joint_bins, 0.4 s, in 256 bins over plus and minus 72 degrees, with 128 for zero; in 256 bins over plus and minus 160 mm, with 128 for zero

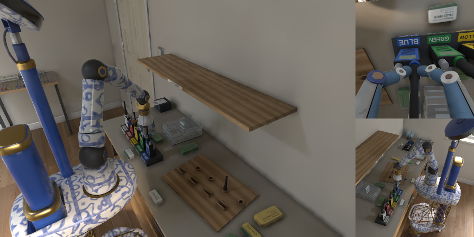R joints -55 20 -26 119 12 43 -32, 386 210 171, 1 0 -100, 59 81 0, 13, tips 0 -15 146, 12 6 146, -14 8 147. Torso joints 526. Base. Camera -4 -787 915, 44 73 -51, 85 -53 -2

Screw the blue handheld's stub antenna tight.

111 132 107 128 140 130 208 0 128 128 128 128 128 128 128 128 128 129 128 128 128
